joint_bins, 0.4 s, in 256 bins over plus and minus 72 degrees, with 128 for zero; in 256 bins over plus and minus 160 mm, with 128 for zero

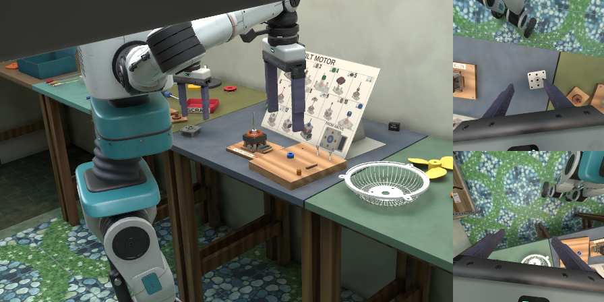R joints 1 111 17 117 -63 95 -148, 330 -386 319, 0 0 -100, 0 100 0, 128. L joints 103 88 -122 126 -100 75 -101, 315 381 81, 0 0 -100, -63 77 0, 80. Torso joints 400. Base. Camera -156 -1532 771, 27 88 -39, 95 -31 -6

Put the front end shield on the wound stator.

128 128 128 128 128 128 128 255 123 135 125 125 123 122 122 159 128 128 128 128
